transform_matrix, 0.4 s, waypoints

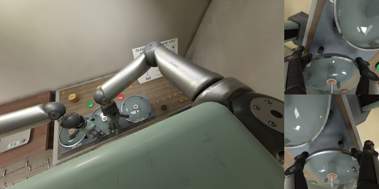R 357 72 63, 4 7 -100, -91 41 0, 116, tips 0 -73 143, 23 89 140, 0 61 148, -23 86 141. L 360 216 62, 3 -7 -100, 93 37 1, 118, tips 0 75 143, 23 -78 145, 0 -61 148, -23 -87 140. Base. Camera 116 -24 729, 47 -20 -86, -38 -92 0
right matrix: -0.411 -0.911 0.035 0.357 -0.908 0.412 0.072 0.072 -0.080 -0.003 -0.997 0.063; gripper: 0.116; thumb: 0.000 -0.073 0.143; index: 0.023 0.089 0.140; middle: 0.000 0.061 0.148; ring: -0.023 0.086 0.141
left matrix: -0.366 0.930 0.034 0.360 0.927 0.368 -0.069 0.216 -0.077 0.006 -0.997 0.062; gripper: 0.118; thumb: 0.000 0.075 0.143; index: 0.023 -0.078 0.145; middle: 0.000 -0.061 0.148; ring: -0.023 -0.087 0.140
base: 0.000 0.000 0.000

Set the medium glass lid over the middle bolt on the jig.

right matrix: -0.398 -0.916 0.040 0.356 -0.913 0.400 0.079 0.078 -0.088 -0.005 -0.996 0.059; gripper: 0.101; thumb: 0.000 -0.057 0.147; index: 0.023 0.090 0.140; middle: 0.000 0.052 0.150; ring: -0.023 0.079 0.145
left matrix: -0.351 0.936 0.035 0.360 0.933 0.353 -0.076 0.210 -0.084 0.006 -0.996 0.057; gripper: 0.103; thumb: 0.000 0.059 0.148; middle: 0.000 -0.051 0.150; ring: -0.023 -0.081 0.144
